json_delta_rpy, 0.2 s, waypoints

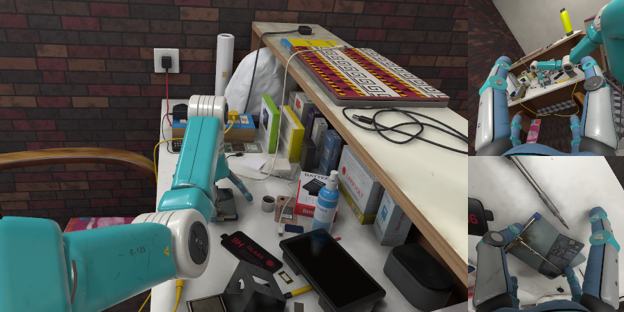R 528 -522 18, 0 -7 -100, 100 -4 0, 93, tips 0 -53 124, 83 0 118, 0 54 124, -84 0 118. L 338 61 326, 8 -99 -7, -95 -10 31, 126, tips 0 73 123, 73 0 123, 0 -73 123, -73 0 123. Camera -131 -443 528, 85 -16 -51, -14 -99 7

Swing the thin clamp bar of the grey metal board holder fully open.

{"right": {"position": {"x": 0.5, "y": -0.1, "z": -1.5}, "rotation": {"roll": 0.1, "pitch": 0.3, "yaw": 0.0}, "grip": 0.26, "thumb": {"thumb_x": 0.0, "thumb_y": 28.0, "thumb_z": -4.0}, "index": {"index_x": -1.2, "index_y": 0.0, "index_z": 0.6}, "middle": {"middle_x": 0.0, "middle_y": -37.0, "middle_z": -7.0}, "ring": {"ring_x": 2.0, "ring_y": 0.0, "ring_z": 1.0}}, "left": {"position": {"x": 0.6, "y": -0.4, "z": -0.1}}}
